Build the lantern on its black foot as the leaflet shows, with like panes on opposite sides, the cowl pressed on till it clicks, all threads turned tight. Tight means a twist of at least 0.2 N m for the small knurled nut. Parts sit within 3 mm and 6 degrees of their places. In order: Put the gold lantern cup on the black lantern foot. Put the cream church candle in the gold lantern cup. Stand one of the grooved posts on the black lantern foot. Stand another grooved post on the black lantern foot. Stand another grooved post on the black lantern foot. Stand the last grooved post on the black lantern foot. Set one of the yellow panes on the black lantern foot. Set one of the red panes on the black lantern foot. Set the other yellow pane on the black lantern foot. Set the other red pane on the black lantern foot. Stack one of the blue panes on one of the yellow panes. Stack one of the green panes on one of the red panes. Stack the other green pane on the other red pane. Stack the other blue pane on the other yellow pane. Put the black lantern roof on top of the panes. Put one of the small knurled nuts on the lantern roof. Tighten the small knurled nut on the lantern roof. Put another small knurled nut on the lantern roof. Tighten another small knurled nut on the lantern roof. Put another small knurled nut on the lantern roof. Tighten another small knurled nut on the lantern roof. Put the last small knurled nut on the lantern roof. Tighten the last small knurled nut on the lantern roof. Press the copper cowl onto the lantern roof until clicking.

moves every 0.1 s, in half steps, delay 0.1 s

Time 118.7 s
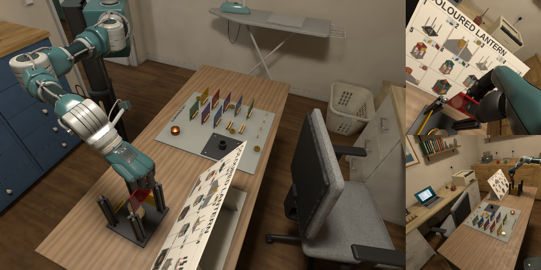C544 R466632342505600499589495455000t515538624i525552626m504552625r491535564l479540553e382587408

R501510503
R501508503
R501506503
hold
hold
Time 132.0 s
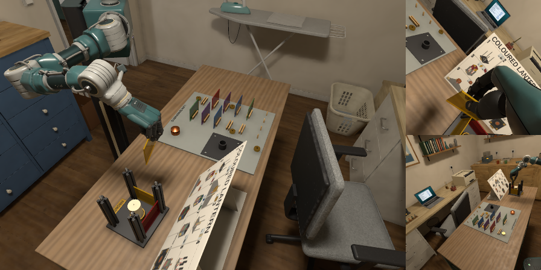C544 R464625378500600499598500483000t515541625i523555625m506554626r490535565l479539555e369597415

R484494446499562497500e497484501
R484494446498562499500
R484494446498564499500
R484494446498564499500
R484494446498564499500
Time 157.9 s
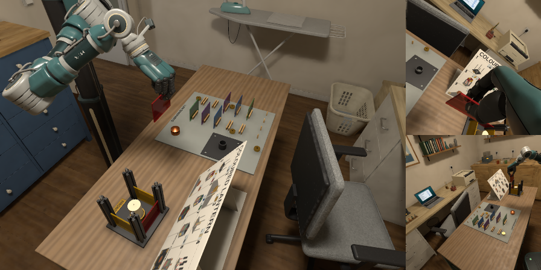C544 R475603402500600501588500452000t514537624i523551626m505551625r490538561l478541551e383594391

R473506463500564500500e497478496
R473506465499564502500e491454491
R474506466499562502500e489436490
R475506464499562502500e494434490
R475506464500564500500e497434492
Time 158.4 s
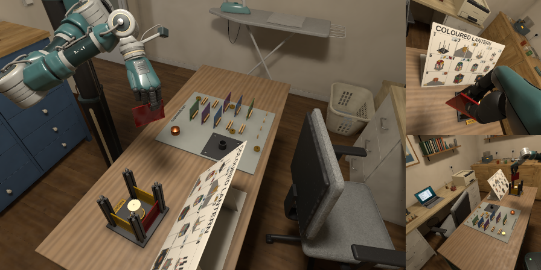C544 R468605392500600501546501411000t514537624i523551626m505551625r490538561l478541551e382585390

R475508464500564500500e505436494
R475508464499562502500e511440492
R475508464499562502500
R475506464499564502500e517446497
R475506464499564502500e516432499
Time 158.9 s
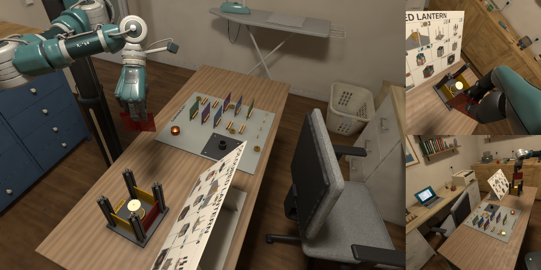C544 R461608381499600501489501401000t514537624i523551626m505551625r490538561l478541551e383570388

R473506463499564502500e520440501
R473506463500564500500e521454501
R473506463500562500500e521454503
R473508463499562502500e525454503
R473506463499562502500e527456504
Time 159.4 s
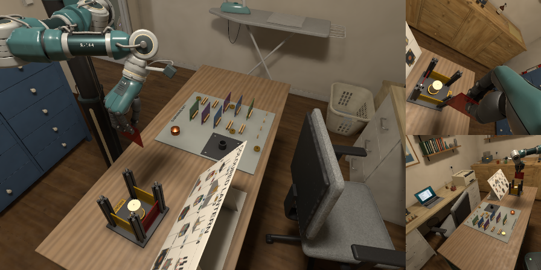C544 R454610370499600501435501424000t514537624i523551626m505551625r490538561l478541551e388555389

R475506464499562502500e529458505
R473506465499564502500e532460507
R473508465499564502500e537462507
R473508463499562502500e539464507
R473508463499562502500e541470506
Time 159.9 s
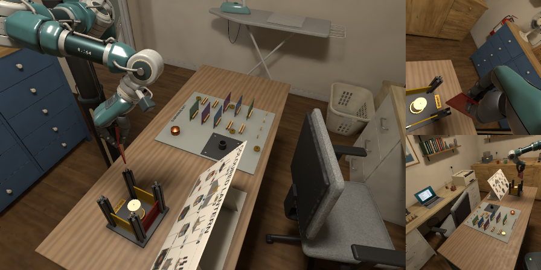C544 R447612360498600501404499473000t514537624i523551626m505551625r490538561l478541551e396544390

R473506465499564502500e546476506
R473508465499564502500e549486504
R474514466497560501500e550494502
R479534474498546499500e551508496
R485552484500532500500e546522493
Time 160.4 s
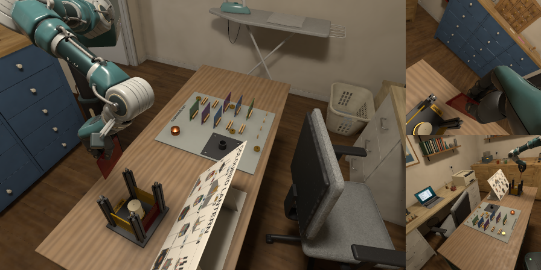C544 R440614349498600501405497530000t514537624i523551626m505551625r490538561l478541551e408537392

R492552494500516500500e539524492
R496536500e527516495
R496518503e517510497
hold
R498498504
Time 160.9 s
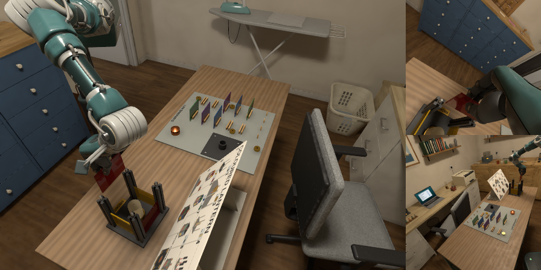C544 R438625346498600501410498544000t514537624i523551626m505551625r490538561l478541551e415539391

hold
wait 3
R497498505
hold
hold
hold
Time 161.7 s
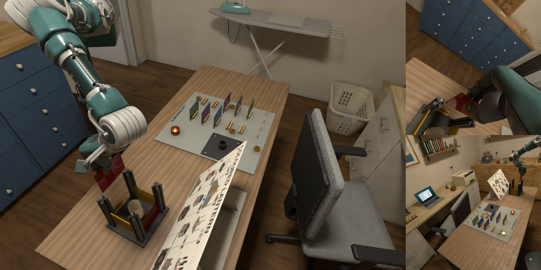C544 R438625347498600501410498544000t514537624i523551626m505551625r490538561l478541551e415539392

R499504502500502500500
R499510502
R496514503499500502500
R496514503499500502500
R496516503
R496516503
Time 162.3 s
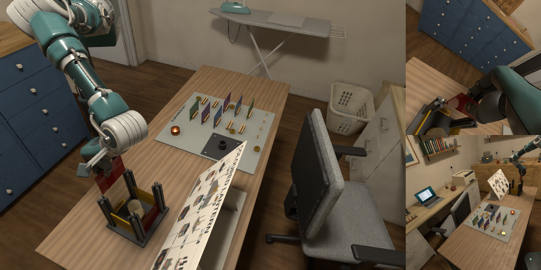C544 R438628347497600501411497545000t514537624i523551626m505551625r490538561l478541551e416541391

R496514503499500502500
R496512503
R499510502
R499510502
R498510504
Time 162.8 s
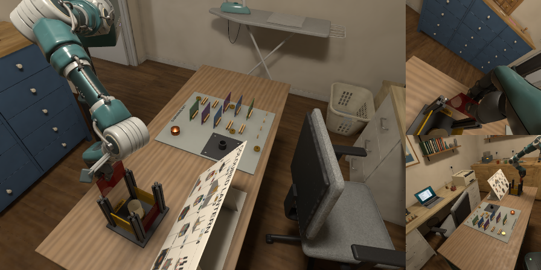C544 R438632346496600501411496545000t514537624i523551626m505551625r490538561l478541551e417543390

R496510503
hold
hold
hold
R498508504
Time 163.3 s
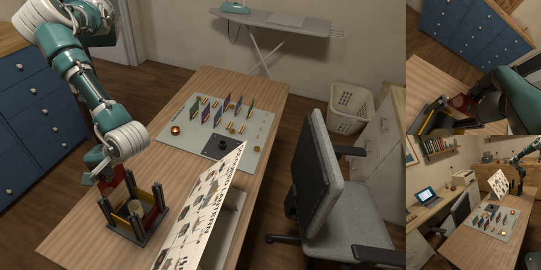C544 R437634346496600501411496545000t514537624i523551626m505551625r490538561l478541551e417545390

R498520504
R498538504
R499552502
R499564502
R499572502
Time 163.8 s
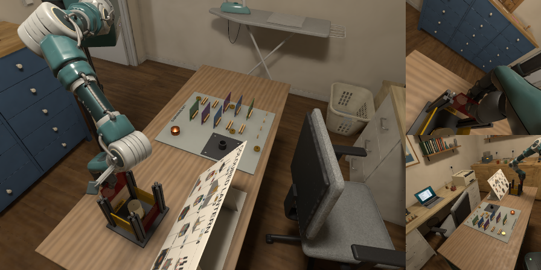C544 R438643346496600501411496545000t514537624i523551626m505551625r490538561l478541551e418550388

R498576504
R498576504
R499572502
R499564502
R498546504
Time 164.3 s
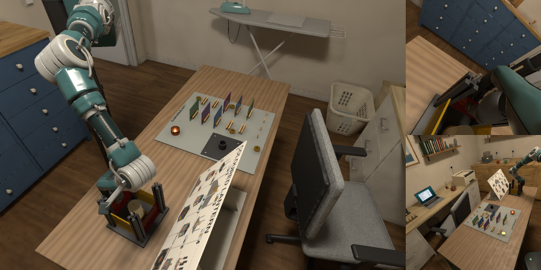C544 R438664346496600501411496545000t514538624i523551626m505551625r490538561l478541551e420566386

R498528504
hold
hold
hold
R499498502501500498500t502515494i498491496m500493496r500499501
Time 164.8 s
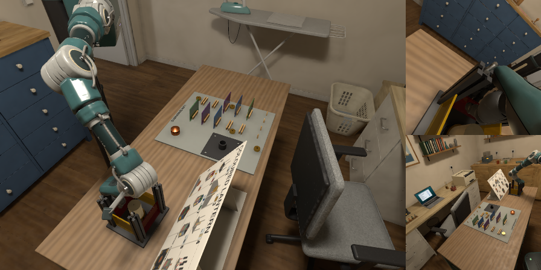C544 R438669346496600501411496544000t514538624i523551626m505551625r490538561l478541551e421573386

Rt501505499i499497499m500497499
R499496502t500499500i500501500m500501500r500501500
R498494504t500499500i500501500m500501500r500501499
R498486504t500498500i500502500m500502500
R498474504t500498500i500502500m500502500
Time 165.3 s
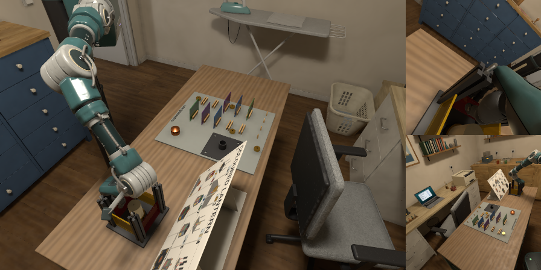C544 R438668346497600501410496544002t514536624i523553626m505553626r490538562l478541551e421572386

R498452504t500494500i500507500m499507500r500500501l500499501
R496434503t500490500i500514500m500512499l500499504
R496418503t501492500i500511499l500499503
R498412504t501497500m501507500r500501501l501499506
R498408504r500501501
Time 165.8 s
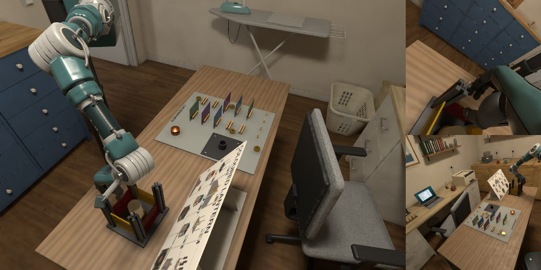C544 R438653346497600501410497544024t515527624i523565625m505565625r490538562l478540555e420560387

R496408503i501501500r500501501l500499504
R497408501r500501501
R499408502r500501501
R499408502
R498410504r500501501e503456517
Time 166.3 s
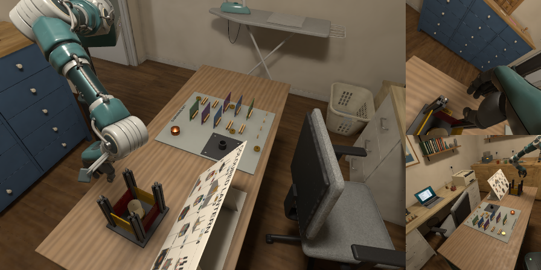C544 R438628346497600501411497545024t515527624i524567625m506566625r491539564l478539559e417543390

R498416504501500503500r500501501e514456522
R498424504e511466519
R499444502r499500501e507480512
R497466501e509488509
R496484503
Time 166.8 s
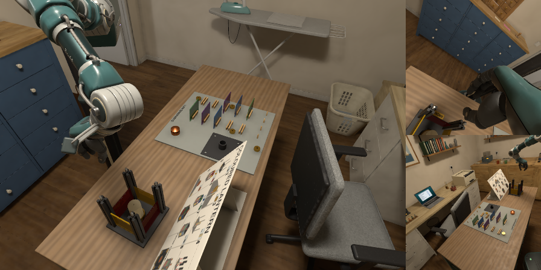C544 R437609346496600501411496545024t515527624i524567625m506566625r490540565l478539559e417530396

R498494504
hold
hold
B501501500
B505508500
B512521500
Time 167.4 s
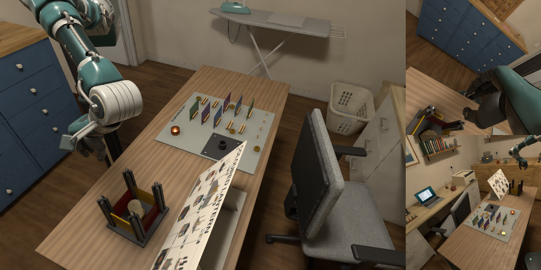C544 R438608347496600502411496545024t515527624i524567625m506566625r490540566l478539559e418529397

B519533501
B521537501
B518530501
B510516500
hold
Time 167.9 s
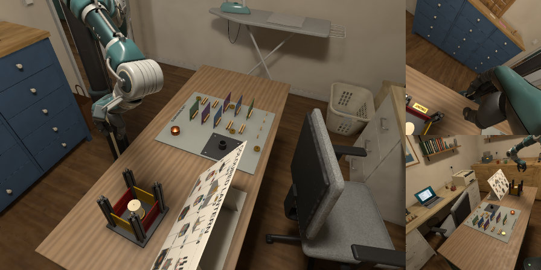C544 R446607366496600501410496544024t515527624i524567625m506566625r490540566l478539559e424528413

hold
hold
R499494511498500499500
hold
hold
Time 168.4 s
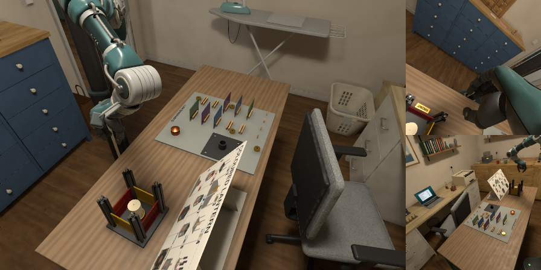C544 R444608363496600501411496545024t515527624i524567625m506566625r490540566l478539559e425529413

hold
hold
hold
hold
Re493514492
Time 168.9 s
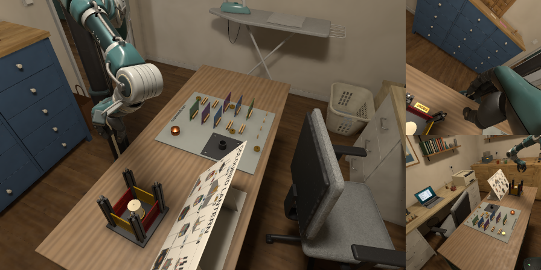C544 R445609363496600501410496544024t515527624i524567625m506566625r490540566l478539559e425529413

Re478524485
Re472532480
R497498501e472536480
Re474538481
Re477538482
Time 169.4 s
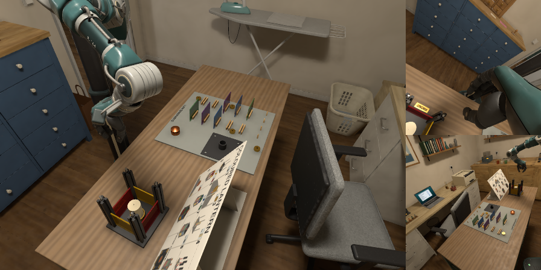C544 R445608363496600501411496545024t515527624i524567625m506566625r490540566l478539559e419533411

R500498504e479538483
Re490528489
R499498502
hold
hold
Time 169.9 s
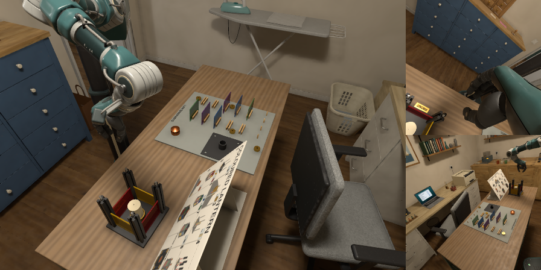C544 R445608363496600502411496545024t515527624i524567625m506566625r490540566l478539559e414539408

R498498504498498499500
R500486504
R502476510500496500500e510484507
R517486528500480500500e505484507
R534506550501460498500
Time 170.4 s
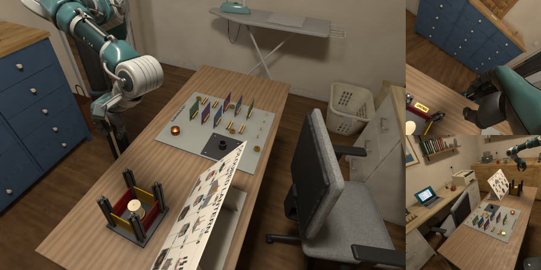C544 R445605364496600501409496542024t515527624i524567625m506566625r490540566l478539559e414537409

R546522566501446498500
R549530573501440498500
R552536576503438499500
R554536577503438499500
R555536575503436499500
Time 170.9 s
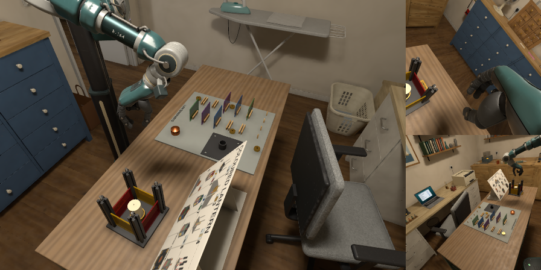C544 R459613382496600501400497491024t515527624i524567625m506566625r490540566l478539559e414534410

R553536574501436498500
R552536576502438496500
R552536576504438497500
R552536576503438499500
R553536574501438498500
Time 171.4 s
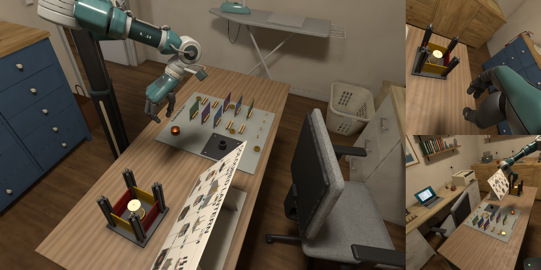C544 R474623402497600500422498437024t515527624i524567625m506566625r490540566l478539559e420540408

R553536574501436498500
R552534576502436496500
R552536576502438496500
R553536574501438498500
R553536574501438498500e520664505
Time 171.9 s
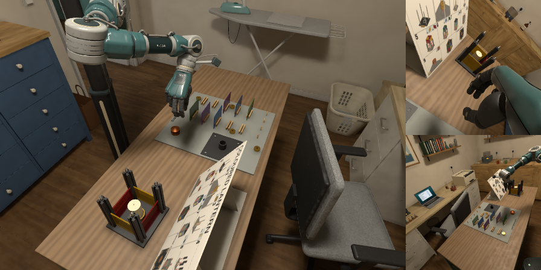C544 R488632421498600500471499404024t515527624i524567625m506566625r490540566l478539559e429561404

R555536575501438498500
R556534578499438497500
R553536579499438497500
R552536576501436498500
R553536574501436498500
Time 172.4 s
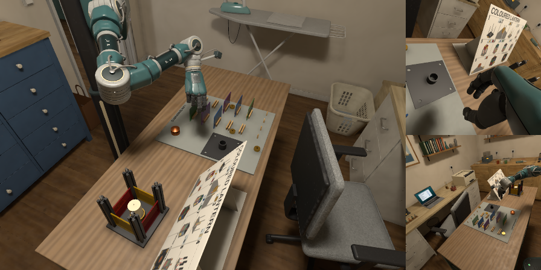C544 R503642441498600499528500404024t515527624i524567625m506566625r490540566l478539559e436596409

R553536574501436498500
R553538574501436498500
R553538574501436498500
R551538573501438498500
R546540566501444498500
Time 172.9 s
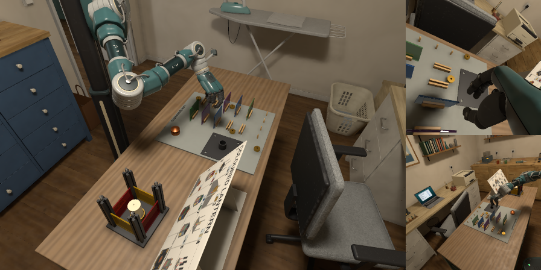C544 R518652461499600499577500436024t515527624i524567625m506566625r490540566l478539559e443607415

R538540554501454498500
R522538533500472500500
R506532512500488500500
R497520501
hold
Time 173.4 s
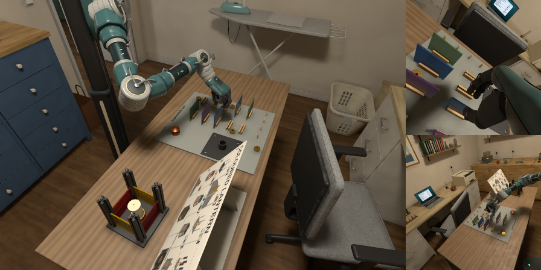C544 R525662471499600498592500460024t515527624i524567625m506566625r490540566l478539559e446612420

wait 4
R497500501
R498500499
hold
R497498501
hold
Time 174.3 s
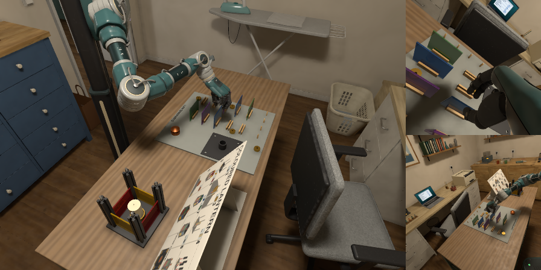C544 R525662470499600498592500460024t515527624i524567625m506566625r490540566l478539559e445612420

hold
R497508505t500504500i500496500m500495500
R497518507503500499500
R497528507i500496500m500495500
R498532504t500503500i500496500m500495500e497504501
R496530503t500503500i500496500m500495500
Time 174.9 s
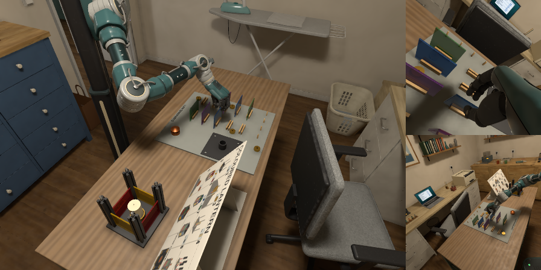C544 R525667471500600500592500460016t515531624i524563625m506561625r490540566l478539559e445614420

R497522501t500503500i500496500m500495500
R497512501t500503500i500495500m500495500
Rt500503500i500495500m500495500
Rt499503500i500495500m500495500
Rt499504500i500495500
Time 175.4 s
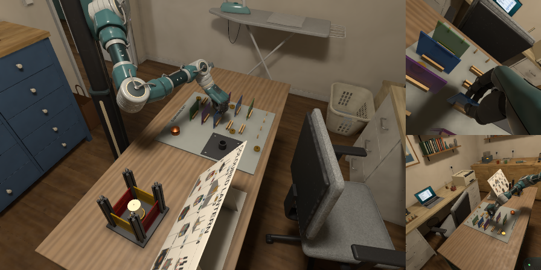C544 R525671471500600500592500460004t516535624i524556625m506554626r490540566l478539559e444615421

Rt499500500m500499499
Rt501507497i499497498m500496497r500501499
Rt502515494i498495497m500492495r500500497l501501498
Rt503521492i498493496m499490495
Rr500500497l501501497
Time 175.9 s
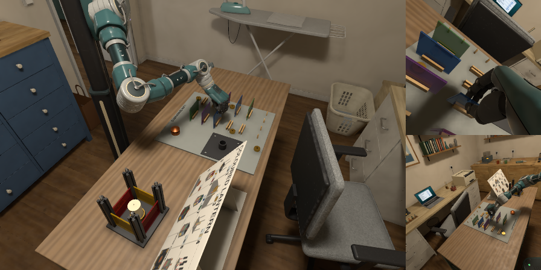C544 R525671471500600500592500460000t515538623i523552625m507552625r490540564l479539558e444615421

Ri498492497r500500497
Rt502518493m500490495r500497500l501500498
Rr500497500
hold
Rr500498501
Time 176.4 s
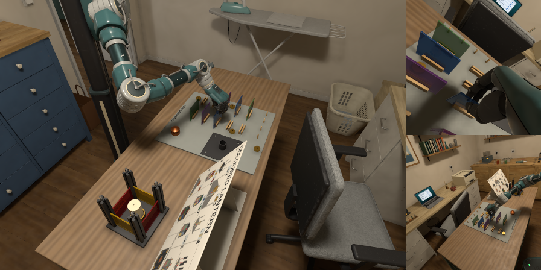C544 R525671471500600500592500460000t515538623i523552625m506552625r490537562l479540555e444615421

Rr500498502
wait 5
R498486504
R497472501
R495450497500502500500
R490436489500506500500
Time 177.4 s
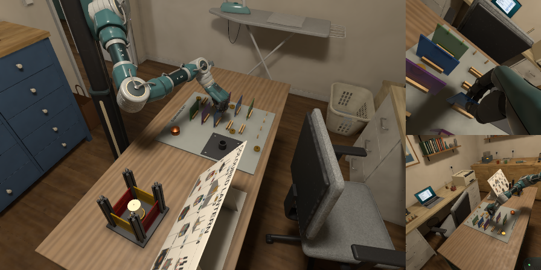C544 R525667471500600500592500460000t515538623i523552625m506552625r490535564l480540555e445613419

R476434462497516501500
R462442435497526501500
R450452414500534500500
R442462403500538500500
R441466401497540501500
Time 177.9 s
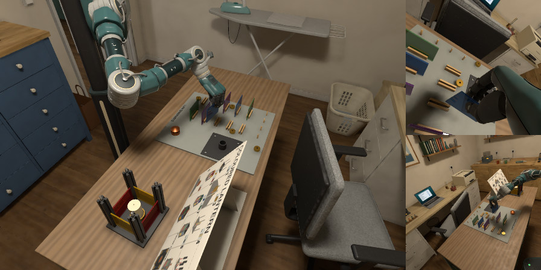C544 R518653458500600499583500444000t515538623i523553625m506552625r490535564l480540555e439601412

R443466402497542501500
R443466402497542501500
R443466402499540502500e468330489
R444464400499540502500e472342509
R443464397497542501500e467366518
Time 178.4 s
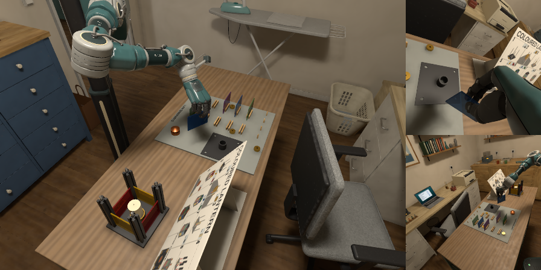C544 R503644430500600498557499418000t515538623i523553625m506552625r490535564l480540555e429565403

R440466398497542501500
R442464399498542499500
R442466399498542499500
R443466397497540501500
R442466399497540501500
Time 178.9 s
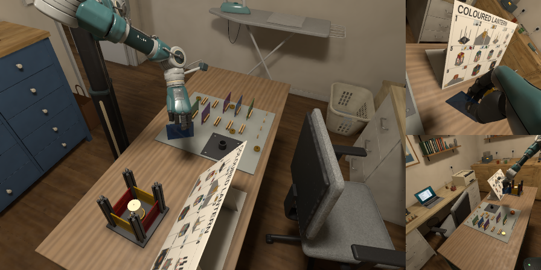C544 R488635402500600497521497402000t515538623i523553625m506552625r490535564l480540555e419537409

R444466400497542501500
R444466400498542499500
R444464400498540499500
R444464400498540499500
R445468402498540499500
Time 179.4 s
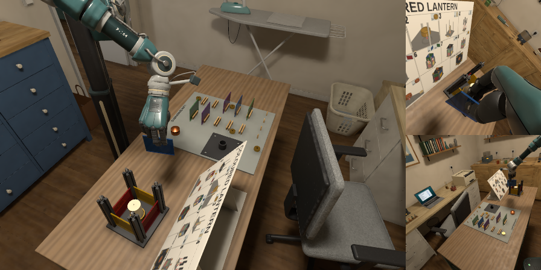C544 R473626374500600496483496402000t515538623i523553625m506552625r490535564l480540555e412528414

R451480412497536501500
R460496430497528501500
R476512462500516500500
R492520489500506500500
R499516502
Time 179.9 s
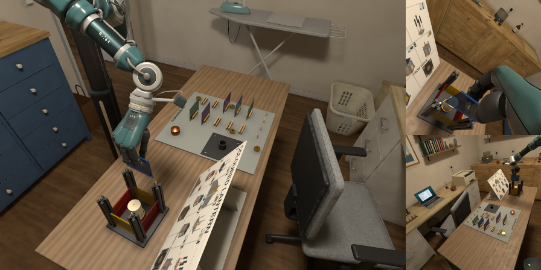C544 R461623354499600496456496410000t515538623i523553625m506552625r490535564l480540555e411529413

hold
hold
hold
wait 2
R500498504
hold
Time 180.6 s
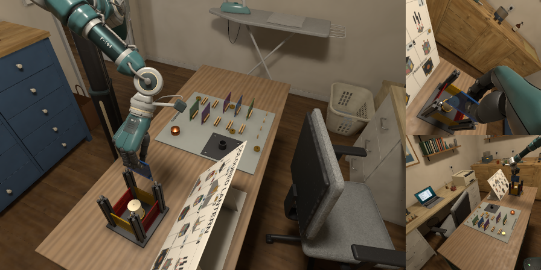C544 R461625354499600496456496410000t515538623i523553625m506552625r490535564l480540555e412530412

hold
hold
R501504503
R500510504499498502500
R500514504499496502500
R500514504499494502500
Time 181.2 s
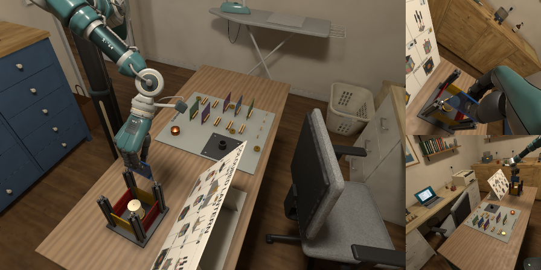C544 R462627354498600496457495410000t515538623i523553625m506552625r490535564l480540555e412531412

R500514504
R498514504499496502500
R498514504
R498512504497498501500
R498512504
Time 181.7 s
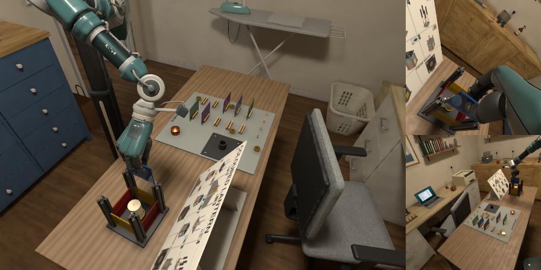C544 R462631354497600495460494408000t515538623i523553625m506552625r490535564l480540555e413533411

R498512504
R499510502
R499508502
R499504502
hold
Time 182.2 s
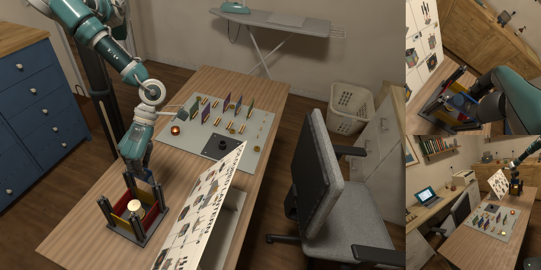C544 R462634354497600494461493408000t515538623i523553625m506552625r490535564l480540555e415534410

hold
R498508504
R498520504
R497534501
R497544501
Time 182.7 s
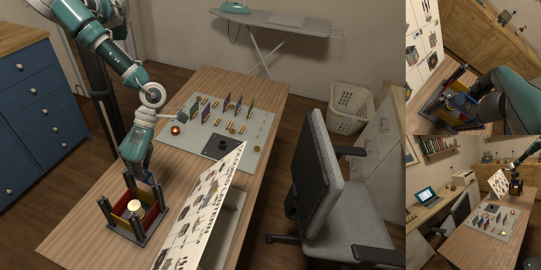C544 R462637354497600494461493408000t515538623i523553625m506552625r490535564l480540555e415536409

R499552502
R498556504
R498544504
R498526504
R499508502
